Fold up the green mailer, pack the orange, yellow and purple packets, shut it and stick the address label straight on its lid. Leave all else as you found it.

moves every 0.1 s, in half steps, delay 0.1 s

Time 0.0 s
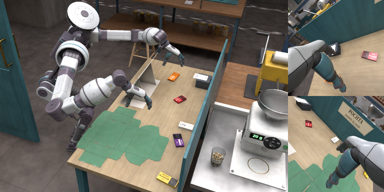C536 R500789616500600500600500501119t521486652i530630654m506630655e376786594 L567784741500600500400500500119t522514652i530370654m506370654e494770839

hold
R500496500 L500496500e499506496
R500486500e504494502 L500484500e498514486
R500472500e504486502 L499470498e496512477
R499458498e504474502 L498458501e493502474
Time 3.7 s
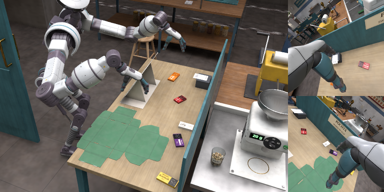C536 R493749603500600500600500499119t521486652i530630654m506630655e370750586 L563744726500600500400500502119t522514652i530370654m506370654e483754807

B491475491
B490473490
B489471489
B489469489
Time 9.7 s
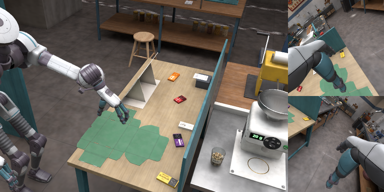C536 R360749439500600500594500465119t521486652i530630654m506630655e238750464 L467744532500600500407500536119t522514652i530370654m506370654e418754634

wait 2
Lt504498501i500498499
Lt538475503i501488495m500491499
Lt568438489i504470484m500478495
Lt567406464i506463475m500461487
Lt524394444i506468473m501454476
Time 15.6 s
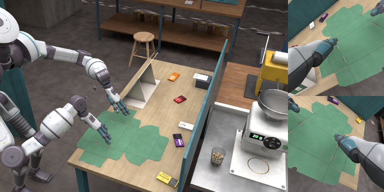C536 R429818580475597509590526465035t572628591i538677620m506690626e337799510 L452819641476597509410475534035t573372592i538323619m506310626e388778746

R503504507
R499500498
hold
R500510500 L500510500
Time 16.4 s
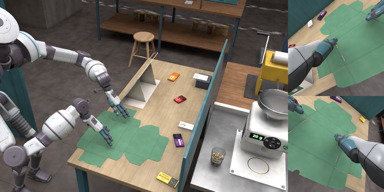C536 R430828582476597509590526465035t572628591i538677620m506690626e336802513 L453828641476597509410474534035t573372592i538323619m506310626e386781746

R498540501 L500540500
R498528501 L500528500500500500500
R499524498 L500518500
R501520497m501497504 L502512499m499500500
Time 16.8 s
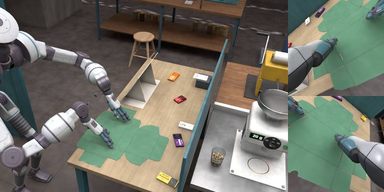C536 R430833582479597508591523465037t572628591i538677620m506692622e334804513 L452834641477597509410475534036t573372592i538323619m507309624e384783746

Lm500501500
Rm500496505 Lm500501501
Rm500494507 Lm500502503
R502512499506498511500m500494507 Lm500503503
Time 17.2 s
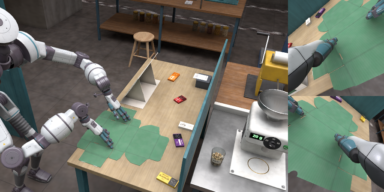C536 R430834582481598507591521465037t572628591i538677620m506693622e333805513 L452834641478597509409476534036t573372592i538323619m506308623e384783746

Rm500494508 Lm500503504
Rm501493508 Lm500503503
R499512496504500511500m501493509 L499506498m500503504
R493508494m501492508 L496508495m500504504
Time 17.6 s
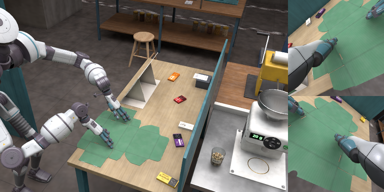C536 R430833582481598507592520465036t572628591i538677620m506692623e333805513 L452834641478597509409476534036t573372592i538323619m506309624e384783746

R484504485m501494507 L486508486
R468504472 L470508471m501505505
R455504459m498491509 L452506458m502505506
R446504452m497491510e454498458 L444506453m504505506
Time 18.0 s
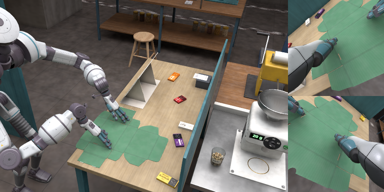C536 R426833579480598507592522466037t572628591i538677620m509692622e330805510 L449835638478597508409477534036t573372592i538323619m503308622e383785745

R443506451m496491510e451494455 L443504451m505505506
R443508451 L443506451m505506507
R444508453m495491509 L445506450m505506508e510520470
R444508453 L445506452m505506508
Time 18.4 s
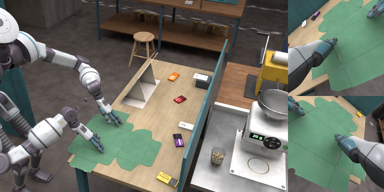C536 R415833569480598508592522466036t572628591i538677620m509690625e319804501 L438835628479597508409477534036t573372592i538323619m505309623e384790741

R446508454m495492509 L446506454m505507508
R449508455504504509500m495492509 L449506455
R449508455 L449508455m504507507
R449508455 L449508457m504506506
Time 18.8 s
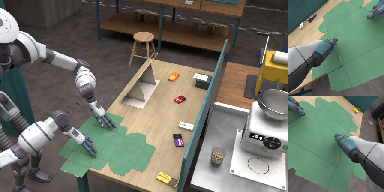C536 R405832560480598508592522466035t572628591i538677620m507690626e307803493 L428834619479597508408478533035t573372592i538323619m506310625e384794735

R449508457m496492508e450480465 L450508459
R455508461 L456508463m504506507
R465508470 L468508472
R481510484m496493507 L482508486m503507507
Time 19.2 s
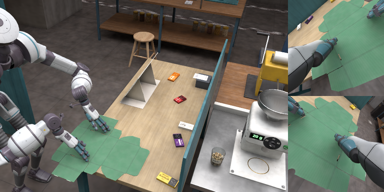C536 R396832553480598508592522466035t572628591i538677620m506689627e296799486 L419834612479598508408478534036t573372592i538323619m507310625e385799728

Rm496493507
L497508499m502507507
hold
Rm496494507 Lm501507508
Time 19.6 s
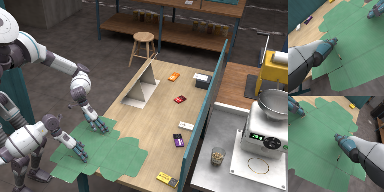C536 R395832552480598508591522466035t572628591i538677620m506689626e293798484 L417834611479597508409478534035t573372592i538323619m507310625e385800727

R496508495 L496508495
R497508493 L495508493
R498510488504502509500m496494506 L495508493
R498510488m496495505 L495508491
R498510488m496495505 L495508491m503508508
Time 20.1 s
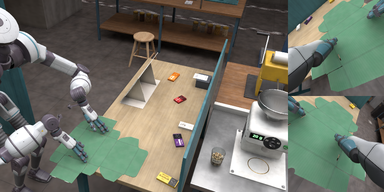C536 R394832551479598507592522467035t572628591i538677620m507689627e293798484 L417834610479598508408478534035t573372592i538323619m505310625e385801726

R496510491m496494506 L495508493
Rm496494506 Lm504507508
L497508497m505507508
Rm495494506
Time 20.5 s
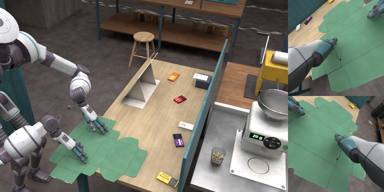C536 R394833550479598507592522467035t572628591i538677620m507689626e292797483 L417834609480598508408478533035t573372592i538323619m505311626e385801725

hold
R500500494 L495500498
R501476487 L493478498501504508500m506507507
R508454471 L483464500500508504500
R517442449m499499501 L467470502495516498500m501502502e500484522
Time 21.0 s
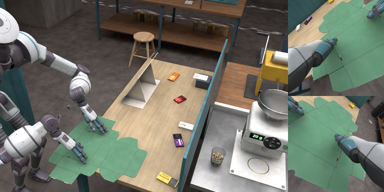C536 R394831549478597508591523466034t572628591i538677620m504686629e292797483 L416833609479597508409477534033t573372592i538323619m509314630e385801725

R524444429m503504496 L448490505490522491500m497495495e482486543
R528450417m504505495 L438510506487526488500m496494494
R532456409m503504496 L436522505486528486500m497495495
R534458408 L437526503485530484500
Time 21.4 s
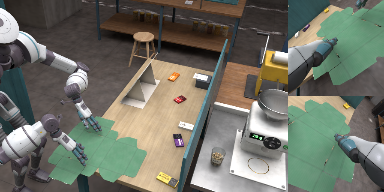C536 R398820535476597509590526466034t572628591i538677620m505687628e294789478 L407830609485599505413485548034t573372592i538323619m508313628e382799732

R527462415 L439526502485530484500
R520470435e497468480 L441526501485528484500
R514482458 L444528500484528485500
R507492480 L445528497484528485500
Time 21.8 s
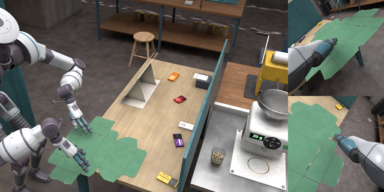C536 R404812519475596509590526466035t572628591i538677620m506689626e293782473 L395835609498600497424500566035t573372592i538323619m506310626e373797744

L447526496485528484500
L448526494485530484500
L455524494485528484500e473480536
L460522492487524488500
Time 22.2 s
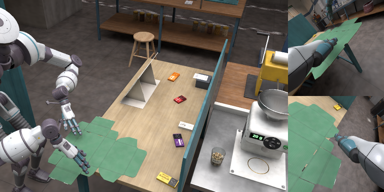C536 R405811516476597509590526466035t572628591i538677620m506689626e293781472 L384840608508599486441516579035t573372592i538323619m506310626e365795753

R500502500 L470518494490518491500
L485510495494510496500
L496504500
hold
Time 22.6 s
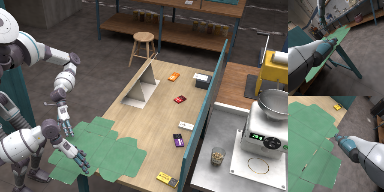C536 R405811516476597509590526466035t572628591i538677620m506689626e293781472 L378843606513597478453526585035t573372592i538323619m506310626e361793757

hold
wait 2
Rt509494503i499496504m500499501
Rt526468520i496484516m500488511
Rt521432543i494469525m500472521
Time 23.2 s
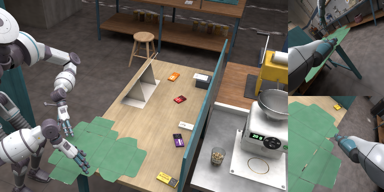C536 R405811516476597509590526466037t578624594i537675623m506688627e293781472 L378843607513597477453526584035t573372592i538323619m506310626e361792757

Rt485402555i494460527m500455524
Rt430392541i496471517m500459517
Rt434427519i498483508m500474507
Rt455462501m500486502
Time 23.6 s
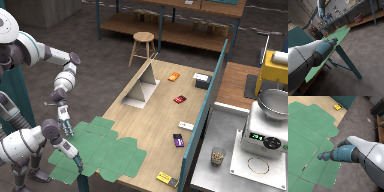C536 R405811516476597509590526466094t570526652i531637651m506644653e293781472 L378843607513597477453526584035t573372592i538323619m506310626e361792757

Rt484485496m500494500
Rt491494498
hold
hold
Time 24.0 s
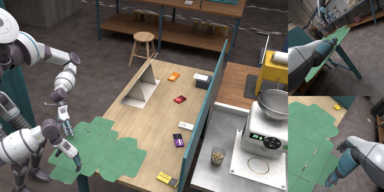C536 R405811516476597509590526466119t524487652i530630653m506631655e293781472 L378843607513597478453526584035t573372592i538323619m506310626e361792757

hold
R514500491511498494500t500502501i500494502m500498500
R528498479521498488500t500504501i500491501m500495500
R538498466528498485500i500493501
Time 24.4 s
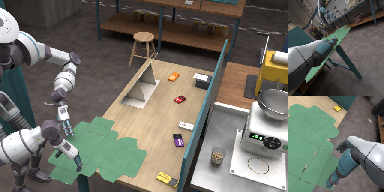C536 R407811515478597513591525468119t521488652i530627654m506629655e292781472 L378843607512597477453526584035t573372592i538323619m506310626e361792757

R543500462532498482500t500505501i500496500m500495500
R547500461535498480500t500506501i500496500m500495500
R547500461535498480500t500505500m500495500
R547500461535498480500t500504500i500497500m500495500 L499504498
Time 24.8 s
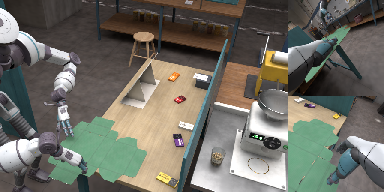C536 R418810508490592538595520476104t522496654i530618655m506622655e288784473 L378843607513597477453526584035t573372592i538323619m506310626e361792757

R548502463535498478500t500503500i500497500m500495500 L499510498
R548504463535498478500t500504500i500497500m500495500 L496520495
R548502463535498480500i500497500m500495500 L493530494
R549504464535498480500t500503500i500497500m500495500 L493536494500498500500
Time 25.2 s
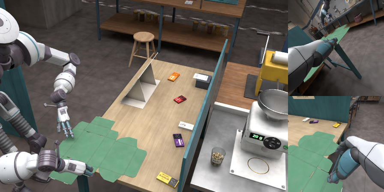C536 R428810501501580559598512482094t522500654i530614655m506615655e290789477 L377847606513597478453526585035t573372592i538323619m506310626e360795756

R549506464535498480500t500503500i500497500m499495500 L493536494
R547508467533498481500t500503500i500497500m499495500 L493536494500498500500
R548512469534498483500t500503500i500497500m500495500 L495536493500498500500m500500499
R550530479536498486500t500503500i500497500m500495500 L500530494m501500500
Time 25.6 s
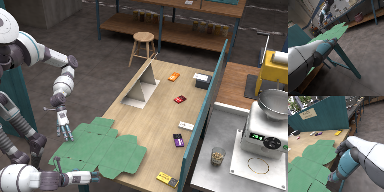C536 R437810496508565575599504486087t522503654i530611655m505610655e296795482 L376853605513596477452526584036t573372592i538323619m506309624e356798755

R550552492537498490500t499503500i500496500m500495500 L509522495m500502502
R551570504538496492500t499503500i500496500m500495500 L509512496
R549578511536494495500t500503500i500496500m500495500 L506508498m500503503
R541564519528496496500t500503500i500496500m500495500
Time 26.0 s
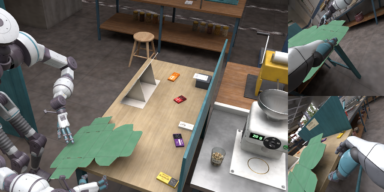C536 R448820495509542590599500490078t521507654i530606655m506604655e311800493 L377857604513596477452526584035t573372592i538323619m507310625e355800754

R531544525519498499500t500503500i500496500m500495500 Lm499502502
R522522536509500501500t500503500i500496500m500495500 L500500500
R522506552504500500500t500503500i500496500m500495500 Lm499502502
R523500562502500499500t500504500i500496500m500495500 Lm499502503
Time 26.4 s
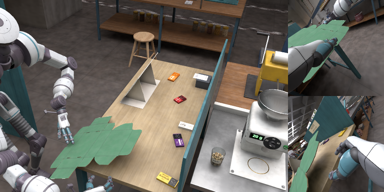C536 R454827501508530595600500491069t521510654i530601655m506597655e324802501 L377857603513596477452526584035t573372592i538323619m507311625e355800754

R524502564502500499500t500504500i500495500m500495500e500518522 L500500500
R521504554t500504500i500495500m500495500e500514517 L500492500
R515502539502500499500t500504500i500494500m500495500e501510513 L498482501
R508500521t500504500i500494500m500495500e501506508 L498468501m498501501
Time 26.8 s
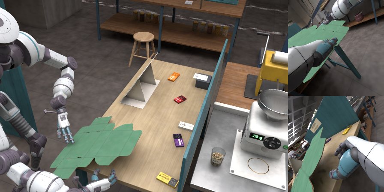C536 R459827514508528596600500492057t521515654i530595655m506590655e324806506 L377855604513596477452527584035t573372592i538323619m507312627e356800754

Rt500505500i500494500m500495500e500504504 L497460499
R500498500t500505500i500494500m500495500 L507458489501492502500m498500500
Rt500506500i500494500m500495500 L517464477501484502500m500499498e509526469
Rt500506500i500494500m500495500 L535470457500474500500m501498498e504554438
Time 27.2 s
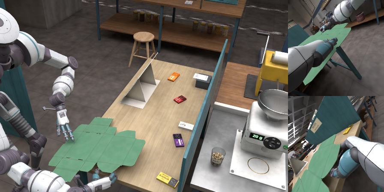C536 R459827515508528596600500492044t521521654i530587655m506584655e324806507 L378848602514597478447526581034t573372592i538323619m505312627e358801751

Rt500506500i500494500m500495500 L549476438499468498500
Rt500506500i500494500m500495500 L557482429502462499500
Rt500506500i500494500m500495500 L560484428502460499500
Rt500506500i500493500m500495500 L554490434501466497500e497568386
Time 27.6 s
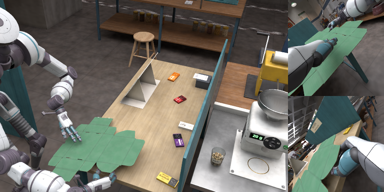C536 R459827515508528596600500492031t521528654i529580655m506578655e324806507 L388844590518597482431525568035t573372592i538323619m506310626e357813737

Rt500507500i500493500m500495500 L544500447499474498500e497548409
Rt500507500i500493500m500495500 L528518468499484498500e493528447
R501500502t500507500 L512532487499492498500e486514480
Rt500507500 L501542497e484506502
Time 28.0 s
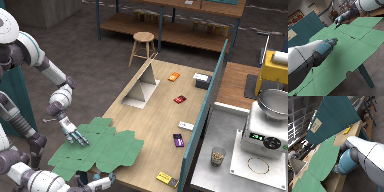C536 R459827515508528596600500492014t521537654i529571655m506571655e324806507 L396846581521597485421525555036t573372592i538323619m506310625e356825718

Rt500507500 L500542500m500500499e485504506
Rt500507500 L500542500m501503503e488502507
Rt501508498i500496498m500497499 L498538501m501504505
Rt501504500i500500499m500499500 L498530501i500502503m501504505
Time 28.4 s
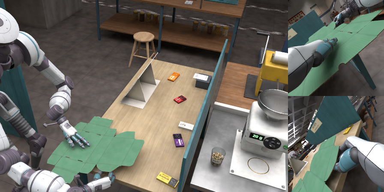C536 R459827515508528596600499492005t520545653i529569655m506570654e324806507 L396852581523596483421529555039t573372592i537320616m505305619e353825719

Rt502502500 Li500504505m501505507
Rm500501500 L498514501m502506508
Ri500501501 Lm502507509
R502498499501500502500t503501500 Li500506507m502510512
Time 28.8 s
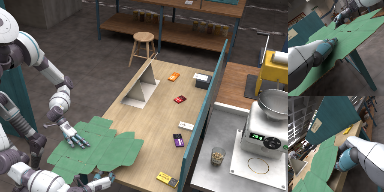C536 R459827515508528596600499492004t520546653i529570654m506570654e324806507 L396853581524595482422530554040t573372592i537319615m505305619e352825720

R503490503506492504500 Li500507508m502511512
R504480509511484507500t503500499 Li500508509m502511513
R499466515511478507500 Li500508509m502511512
R489456517509480507500 Li500508509m502511512
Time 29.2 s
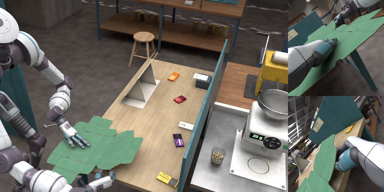C536 R459825516501523597600502499004t521546653i529570655m506570654e328804507 L397853580525595482422531554038t573372592i537321617m506307621e352825720

R474438516507486506500 Lm502512513
R460430518 Li500508509
R446430521t503501501 Lm503512513
R438436523t503500501e419526473 Lm503512513
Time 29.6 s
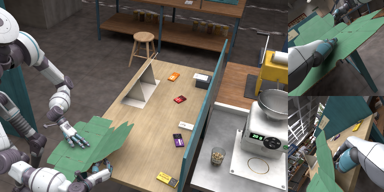C536 R452812520492520598600505507003t521546652i529570655m506570654e327803505 L397853580525595482422531554037t573372592i538322618m506308623e351825720

R433446526e415524474 Li500508509m503513514
R427456528 Lm503513514
R421468528t502498501 Lm503513514
R417478529t502497501 Lm503514514
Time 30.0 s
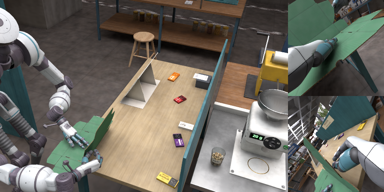C536 R438801526492520598600505507002t522548653i529570655m506570654e309808500 L397852580526595481422532554036t573372592i538323620m506309624e351825720

R415490530
R415502530t501496501 Lm503514514
R417514529t500496501
R420526531
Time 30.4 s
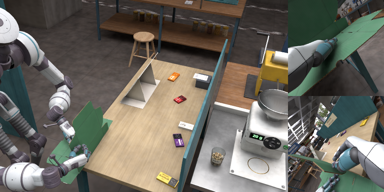C536 R420800532493520598600505506003t523547653i529570655m506570654e291813498 L397852580526595481422532554035t573372592i538323620m506310625e351825720

R421536530t499496501 Lm503514514
R426546526e419514512 Li499507507
R438548522e432510513 Lm503515515
R453544518t498497500 Li499506506
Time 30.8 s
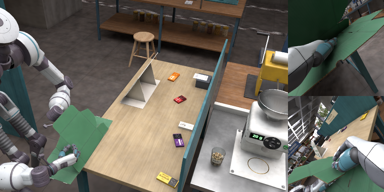C536 R404807538493519598600505506004t523545654i529570655m506570654e273816500 L397852580526595481422532554035t573372592i538323620m506310625e351825720

R474528510t498498500
Rt499500500
Rt500502500
Li499505505
